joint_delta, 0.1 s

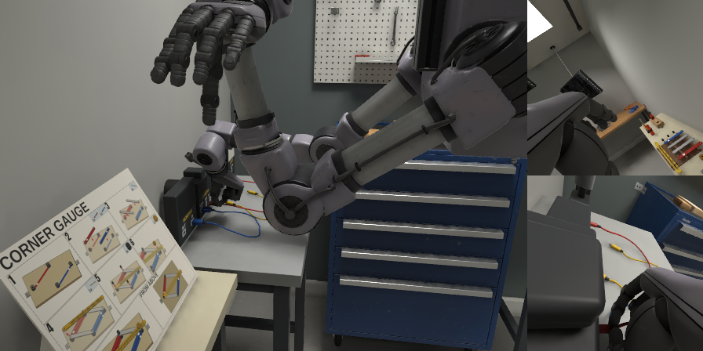R joints 39 9 60 155 103 -69, 590 -349 45, 18 2 -98, -48 -87 -11, 0, tips 14 37 109, 21 50 110, 5 44 65, -12 42 58, -28 40 52. L joints 48 -5 117 -81 -107 19, 407 406 497, 12 51 -85, -6 -85 -52, 96, tips 15 12 123, 26 -105 124, 5 -106 125, -16 -106 122, -40 -102 103. Torso joints 527. Base. Camera 252 862 571, 16 -93 -32, -99 -17 0

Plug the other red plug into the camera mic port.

R515497477497491504500t502505498i499494496m500500500r500500500l500501500 L501500499500500501500 B500500500
